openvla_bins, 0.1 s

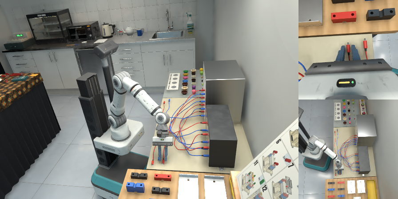R 77 330 1204, 0 100 -9, -98 2 17, 21. Base. Camera 909, -11 -87 -49

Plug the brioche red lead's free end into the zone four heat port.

129 130 129 128 128 128 48 128 128 128
